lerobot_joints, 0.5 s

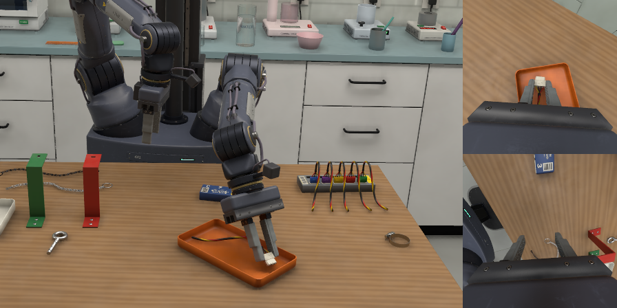R joints -31 39 6 80 -24 78 -39, 462 -4 135, -1 -9 -100, 99 -12 0, 62. L joints -7 73 -19 27 -26 54 46, 798 260 30, 47 32 -82, 56 -83 0, 22. Torso joints 427. Camera 1960 191 714, -92 -1 -38, -2 100 4
{"right_j1.pos": -30.6, "right_j2.pos": 38.7, "right_j3.pos": 5.8, "right_j4.pos": 80.1, "right_j5.pos": -24.2, "right_j6.pos": 78.3, "right_j7.pos": -39.0, "right_grip.pos": 56, "left_j1.pos": -7.2, "left_j2.pos": 73.1, "left_j3.pos": -19.3, "left_j4.pos": 27.3, "left_j5.pos": -26.0, "left_j6.pos": 53.9, "left_j7.pos": 45.8, "left_grip.pos": 20, "t1.pos": 427.0}

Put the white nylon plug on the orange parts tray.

{"right_j1.pos": -30.6, "right_j2.pos": 38.7, "right_j3.pos": 5.8, "right_j4.pos": 80.1, "right_j5.pos": -24.2, "right_j6.pos": 78.3, "right_j7.pos": -39.0, "right_grip.pos": 56, "left_j1.pos": -6.5, "left_j2.pos": 74.4, "left_j3.pos": -19.2, "left_j4.pos": 26.2, "left_j5.pos": -25.9, "left_j6.pos": 53.5, "left_j7.pos": 45.7, "left_grip.pos": 34, "t1.pos": 427.0}
